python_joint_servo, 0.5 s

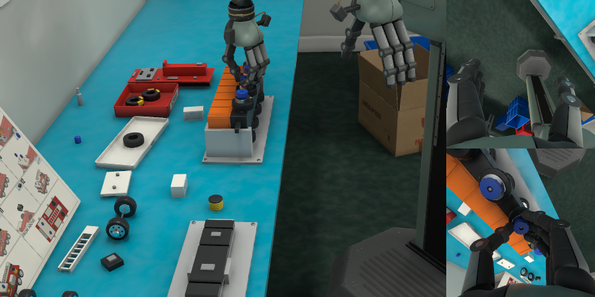R joints 118 38 -116 122 -71 14 58, 451 -175 158, 1 0 -100, -39 92 0, 22, tips 0 -20 145, 23 12 145, 0 20 147, -23 12 145. L joints -27 137 50 124 -74 39 -109, 421 243 318, 0 0 -100, 0 -100 0, 126, tips 0 76 145, 23 -74 147, 0 -74 147, -23 -74 147. Torso joints 687. Base. Camera 1194 1143 808, -40 -78 -49, -87 49 -7
right.servo_j([2.058, 0.663, -2.027, 2.125, -1.247, 0.240, 1.015])
right.gripper.move(0.022)
right.move_thumb(0.000, -0.020, 0.145)
right.move_index(0.023, 0.012, 0.145)
right.move_middle(0.000, 0.020, 0.147)
right.move_ring(-0.023, 0.012, 0.145)
left.servo_j([-0.474, 2.388, 0.879, 2.164, -1.288, 0.689, -1.905])
left.gripper.move(0.126)
left.move_thumb(0.000, 0.076, 0.145)
left.move_index(0.023, -0.074, 0.147)
left.move_middle(0.000, -0.074, 0.147)
left.move_ring(-0.023, -0.074, 0.147)
torso.move(0.687)
base.move(0.000, 0.000, 0.000)

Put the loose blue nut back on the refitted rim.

right.servo_j([2.066, 0.662, -2.039, 2.130, -1.236, 0.244, 2.064])
right.gripper.move(0.007)
right.move_thumb(0.000, -0.012, 0.142)
right.move_index(0.023, 0.011, 0.145)
right.move_middle(0.000, 0.008, 0.143)
left.servo_j([-0.474, 2.386, 0.880, 2.166, -1.288, 0.688, -1.904])
